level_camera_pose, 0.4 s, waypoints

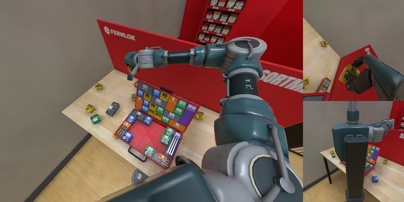R -114 394 526, -2 87 49, -79 -31 53, 48, tips 15 15 124, 24 78 126, 6 78 126, -10 43 56, -22 42 51. Base. Head -20 55. Camera 711, 0 82 57, 100 0 0
R472598381498587549421469553048t500500500i500500500m500500500r500500500l500500500 B500500500 E500500

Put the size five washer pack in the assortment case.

R459601359492581557440450562034t501520497i499491499m500490498r500499501
